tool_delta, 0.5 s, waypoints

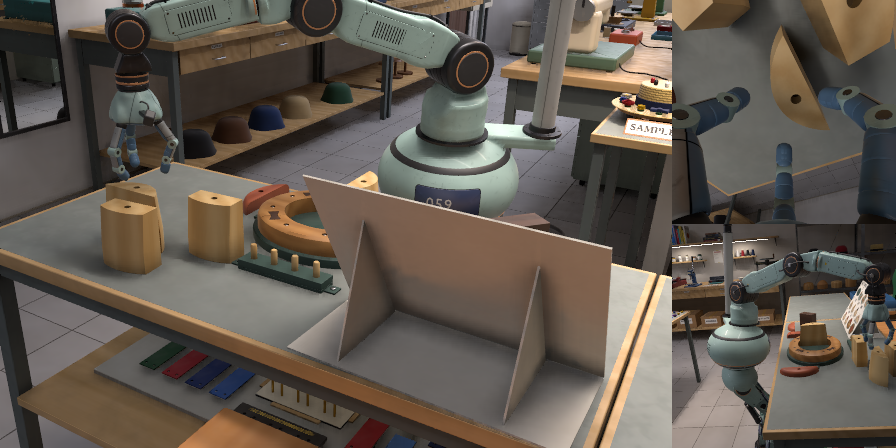R -363 436 1281, 1 100 0, -100 1 -1, 71, tips 0 -43 147, 38 22 147, -38 22 147. Base. Camera 591, 1 39 92, 100 -2 0

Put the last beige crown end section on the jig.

R503507550499500501499t500500500i499500500m499500500 B500500500
